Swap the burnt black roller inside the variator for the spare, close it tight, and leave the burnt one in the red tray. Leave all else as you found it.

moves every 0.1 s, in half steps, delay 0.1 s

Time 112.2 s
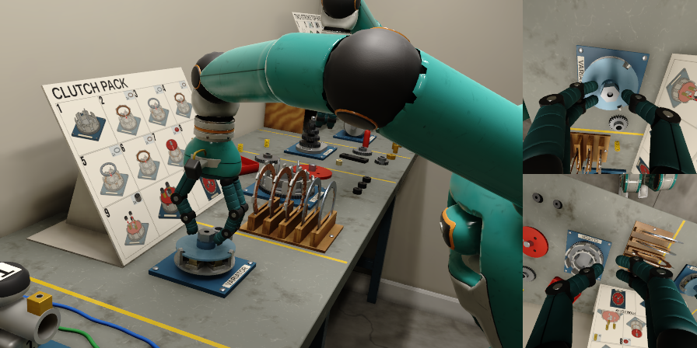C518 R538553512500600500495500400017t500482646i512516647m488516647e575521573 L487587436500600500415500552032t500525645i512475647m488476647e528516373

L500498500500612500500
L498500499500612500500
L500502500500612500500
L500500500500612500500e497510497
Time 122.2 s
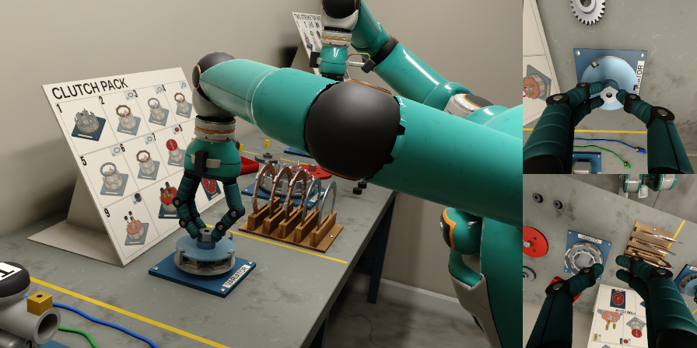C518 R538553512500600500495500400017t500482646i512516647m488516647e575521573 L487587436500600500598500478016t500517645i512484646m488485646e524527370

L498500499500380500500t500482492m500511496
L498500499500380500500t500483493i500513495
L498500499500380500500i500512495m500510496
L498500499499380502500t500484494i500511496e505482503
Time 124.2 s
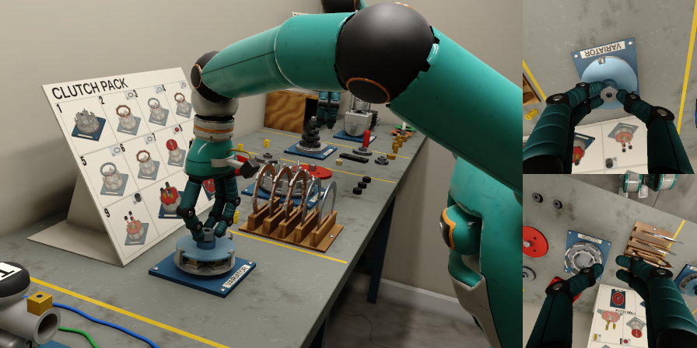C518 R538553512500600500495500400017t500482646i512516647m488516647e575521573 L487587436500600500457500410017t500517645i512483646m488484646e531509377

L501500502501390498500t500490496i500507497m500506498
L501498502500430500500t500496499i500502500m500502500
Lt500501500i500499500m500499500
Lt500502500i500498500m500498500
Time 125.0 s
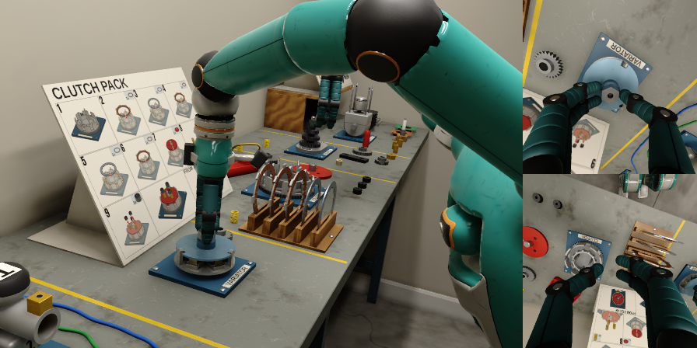C518 R538553512500600500495500400017t500482646i512516647m488516647e575521573 L487586436500600500509500400027t500523645i512478646m488479646e532505380

Lt500502500m500497501
hold
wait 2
L500500500500550500500
L500500500500598500500
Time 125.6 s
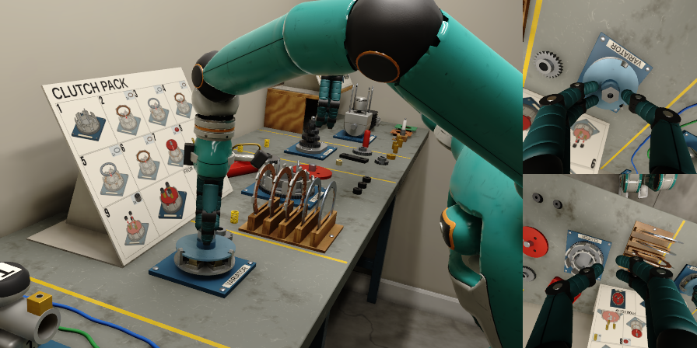C518 R538553512500600500495500400017t500482646i512516647m488516647e575521573 L487586436500600500504500400032t500525645i512476646m488476647e532506379

L501502498500614500500
L500500500500616500500
L500500500500616500500
L500500500500616500500e494516492
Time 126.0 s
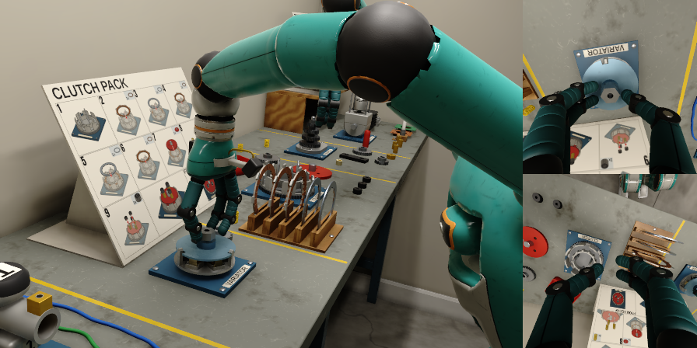C518 R538553512500600500495500400017t500482646i512516647m488516647e575521573 L487586436500600500427500432032t500525645i512476646m488476647e529511375

L500500500500616500500
L500500500500616500500
L498500499500616500500
L499502498500616500500
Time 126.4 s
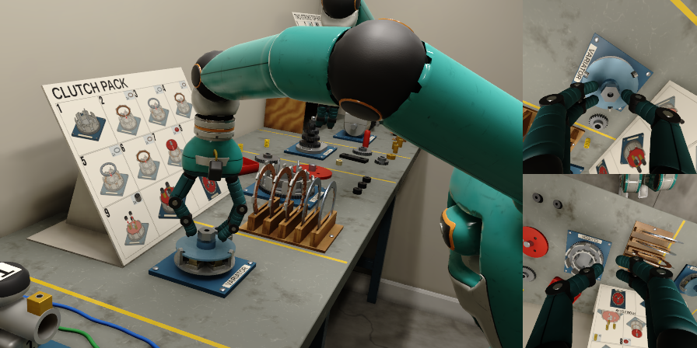C518 R538553512500600500495500400017t500482646i512516647m488516647e575521573 L487586436500600500401500513032t500525645i512476646m488476647e528516374

L500500500500616500500e495514495
L502500501500616500500
L500500500499618502500
L500502500500616500500
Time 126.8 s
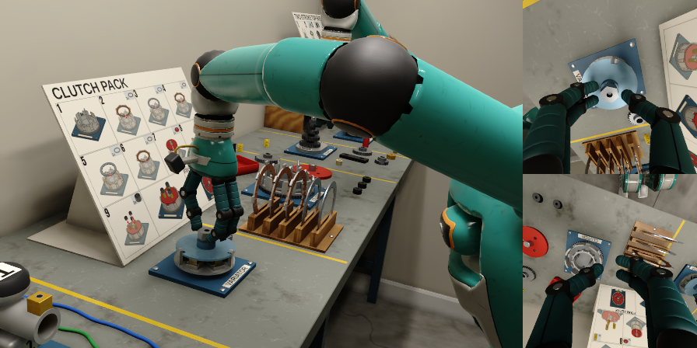C518 R538553512500600500495500400017t500482646i512516647m488516647e575521573 L487586436500600500447500585032t500525645i512476646m488476647e527519372

L500500500500616500500e497510497
L500500500500616500500
L500500500500616500500
L500502500500616500500
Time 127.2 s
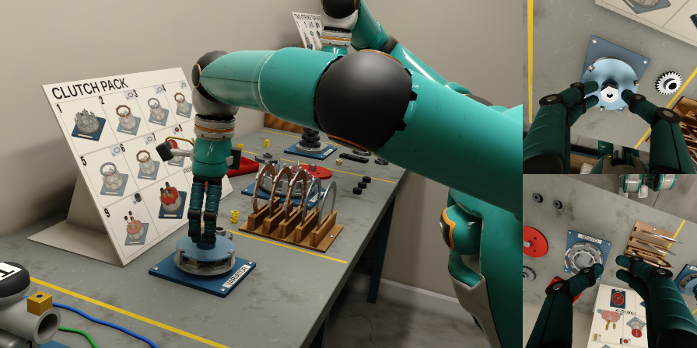C518 R538553512500600500495500400017t500482646i512516647m488516647e575521573 L487586436500600500520500598032t500525645i512476646m488476647e526521371

L498500499500616500500e496512499
L500500500500618500500
L500498500500616500500
L501500498500616500500t500498500i500503500m500502500
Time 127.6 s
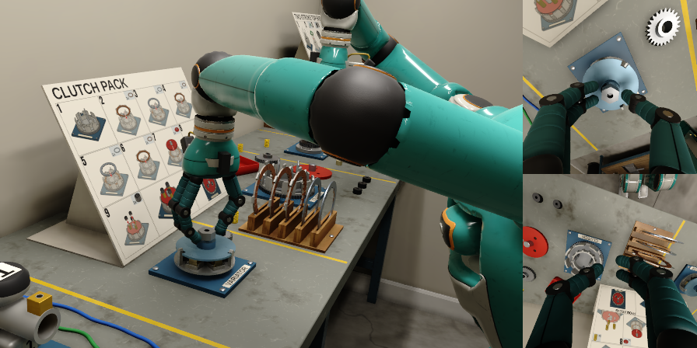C518 R538553512500600500495500400017t500482646i512516647m488516647e575521573 L487586436500600500593500536032t500525645i512476646m488476647e525526370

L500500500500616500500t500493498i500505499m500506498e498506499
L500500500498608499500t500497500i500503500m500504500
L500500500500568500500t500496500i500504500m500505500
L500502500500524500500i500504501
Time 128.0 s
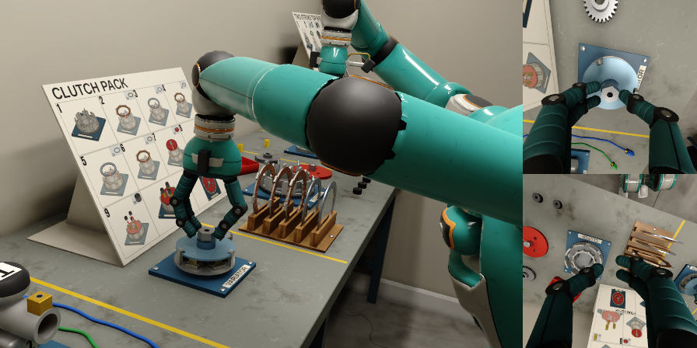C518 R538553512500600500495500400017t500482646i512516647m488516647e575521573 L487586436500600500591500458024t500521645i512480646m488480646e524527370

L500500500i500501500m500501500
Lt500489496i500508497m500509497
Lt500476488i500518492m500519492
Lt500470483i500523489m500524489
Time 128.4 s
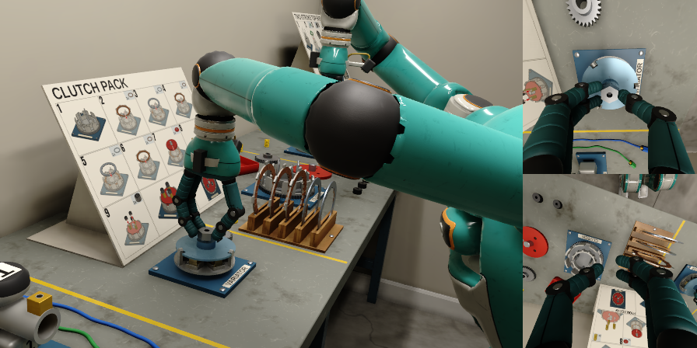C518 R538553512500600500495500400017t500482646i512516647m488516647e575521573 L487587436500600500589500454018t500518645i512483646m488484646e524528370

Lt500473485i500521491m500521491
Lt500473486
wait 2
L498498501500452500500t500474487
L498498501500402500500i500519492
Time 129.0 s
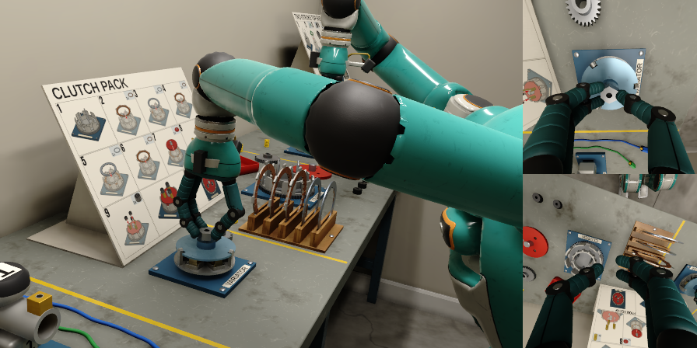C518 R538553512500600500495500400017t500482646i512516647m488516647e575521573 L487587436500600500591500458015t500517644i512484645m488485645e524527370

L500498500500384500500e504486501
L500498500500382500500
L498498499499382502500t500475487i500518493m500519492
L498498499499382502500e505482503
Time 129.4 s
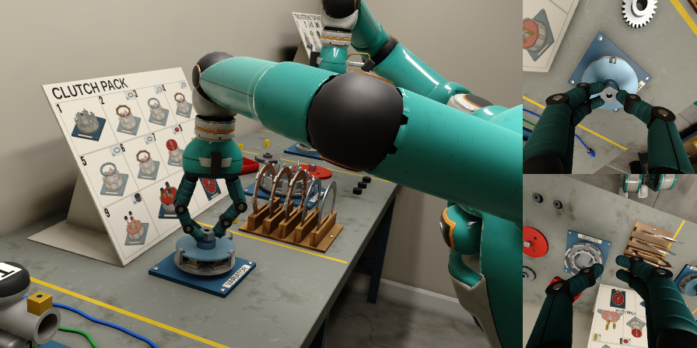C518 R538553512500600500495500400017t500482646i512516647m488516647e575521573 L487587436500600500591500542015t500517644i512484645m488485645e525525371

L498498499502382501500
L498498499502382501500t500476488m500518492
L498498499500382500500i500517493
L499498498500382500500t500477489m500517493e504480507
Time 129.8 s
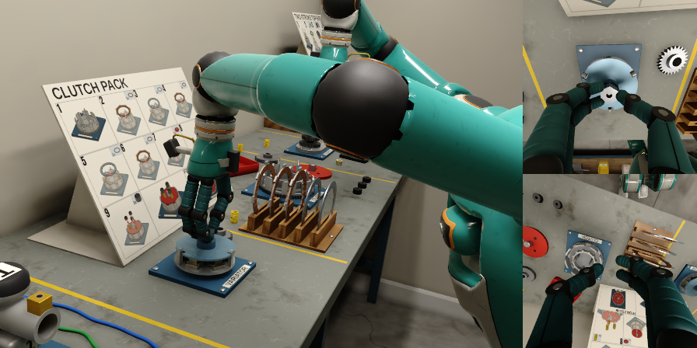C518 R538553512500600500495500400017t500482646i512516647m488516647e575521573 L487587436500600500525500597015t500517644i512484645m488485645e526522372

L499498498500382500500
L501498498500382500500
L501498498500382500500
L501498498500384500500e506478508
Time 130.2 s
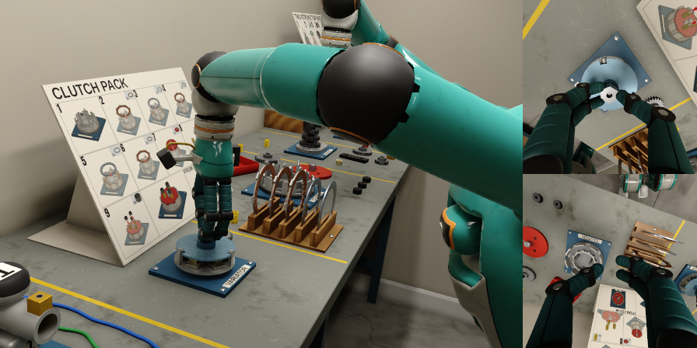C518 R538553512500600500495500400017t500482646i512516647m488516647e575521573 L487587436500600500450500587015t500517644i512484645m488485645e527519372

L501498498500384500500
L502498499500382500500
L502498501500382500500
L502498501500384500500t500478490i500516494e510476511
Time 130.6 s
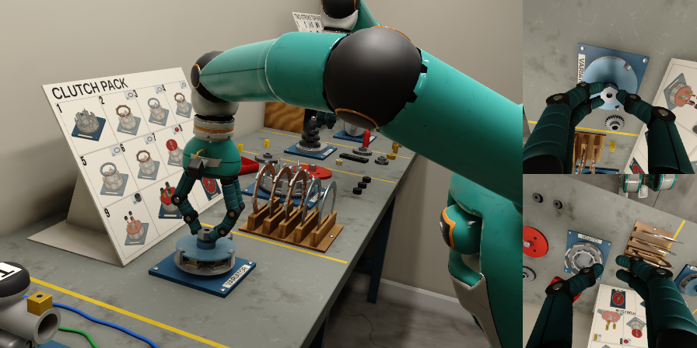C518 R538553512500600500495500400017t500482646i512516647m488516647e575521573 L487587436500600500400500505015t500517644i512484645m488485645e528514374

L502498501500384500500
L502498501500382500500
L502498501500382500500m500516494
L502498501500384500500i500515494m500515494
